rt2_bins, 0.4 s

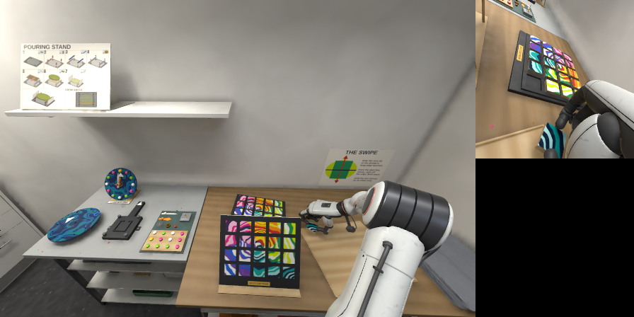R 586 -222 59, 4 2 -100, 61 79 4, 22, tips 24 37 155, 24 97 157, 9 64 90, -14 61 80, -31 59 72. Base. Camera 32 157 792, 87 2 -50, 3 -100 0

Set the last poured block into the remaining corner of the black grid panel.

0 137 202 128 130 126 179 242 128 128 128 128 128 128 128 128 128 128 128 128 128 128 128 128 128 128
